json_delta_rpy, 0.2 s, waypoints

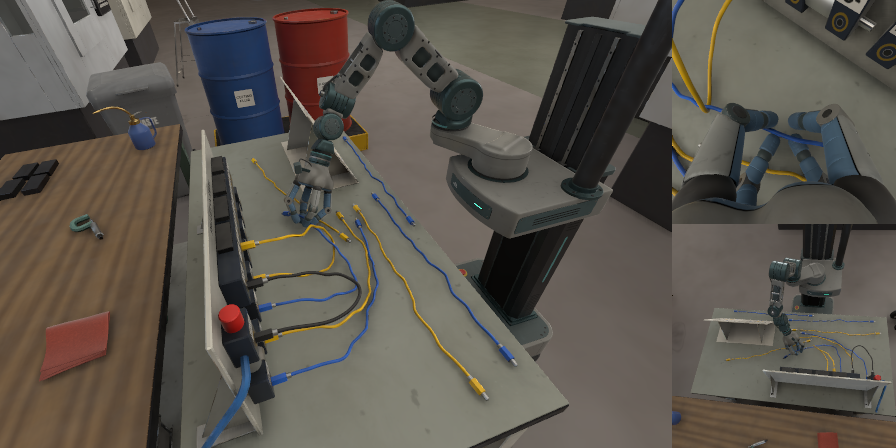R 611 -65 48, 44 42 -79, 8 -90 -43, 27, tips 0 -24 156, 21 0 155, 0 22 156, -21 0 156. Base. Camera 693 653 632, -18 -74 -65, -96 28 -6

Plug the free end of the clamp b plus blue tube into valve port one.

{"arm": {"position": {"x": -7.2, "y": -7.5, "z": 21.0}, "rotation": {"roll": -0.9, "pitch": 0.9, "yaw": -3.5}, "grip": 0.18, "thumb": {"thumb_x": 0.0, "thumb_y": -1.0, "thumb_z": 0.9}, "index": {"index_x": 1.5, "index_y": 0.0, "index_z": 1.5}, "middle": {"middle_x": 0.0, "middle_y": 1.5, "middle_z": 1.0}, "ring": {"ring_x": -1.2, "ring_y": 0.0, "ring_z": 0.5}}}
